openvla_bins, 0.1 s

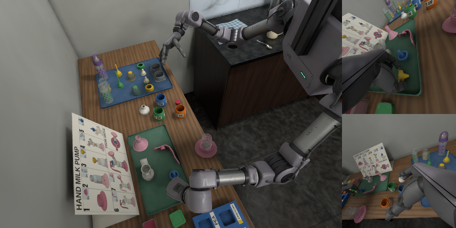R 13 -290 1053, 23 97 -4, -96 24 14, 96, tips 15 -12 123, 26 105 124, 5 106 125, -16 106 122, -40 102 103. L 39 331 864, 5 59 80, 73 53 -44, 17, tips 14 -24 124, 22 -69 126, 5 -44 67, -11 -40 59, -27 -38 54. Base. Camera 1733, -7 -61 -79

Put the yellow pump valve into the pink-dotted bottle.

128 128 128 128 128 128 255 128 128 128 128 128 128 128 128 128 128 128 128 128 128 128 128 122 121 128 128 128 5 128 128 128 128 128 128 128 128 128 128 128 128 128 128 128 128 128 128
